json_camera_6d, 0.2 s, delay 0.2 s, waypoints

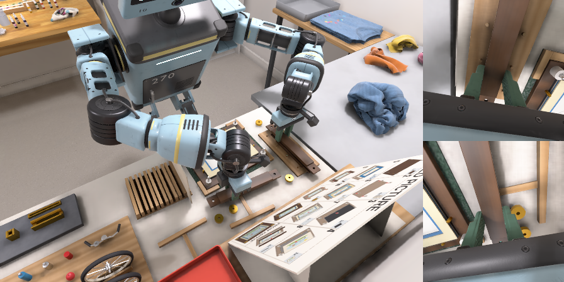R 62 153 757, 1 65 76, 43 68 -59, 31. L 259 -19 905, 2 66 75, -87 38 -31, 31. Base. Camera 706, -1 -66 -75
{"right": {"position": [0.062, 0.153, 0.757], "rotation": [0.902, -0.334, 0.273, 0.431, 0.680, -0.593], "gripper": 0.031}, "left": {"position": [0.259, -0.019, 0.905], "rotation": [0.496, 0.649, -0.577, -0.868, 0.384, -0.314], "gripper": 0.031}, "base": [0.000, 0.000, 0.000]}

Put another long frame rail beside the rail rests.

{"right": {"position": [0.062, 0.153, 0.758], "rotation": [0.902, -0.333, 0.273, 0.431, 0.680, -0.593], "gripper": 0.021}, "left": {"position": [0.259, -0.016, 0.909], "rotation": [0.494, 0.650, -0.578, -0.869, 0.383, -0.313], "gripper": 0.021}, "base": [0.000, 0.000, 0.000]}
